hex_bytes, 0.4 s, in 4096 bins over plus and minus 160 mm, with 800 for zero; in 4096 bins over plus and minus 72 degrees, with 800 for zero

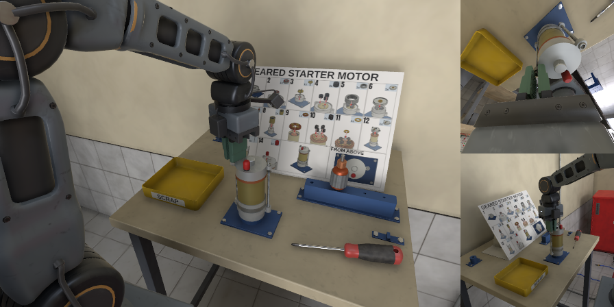R -6 302 506, 0 100 0, 61 0 -79, 8. Base. Camera 471, -3 51 86, 100 6 0

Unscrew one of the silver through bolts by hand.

8008008007FF8007D2C20800800800
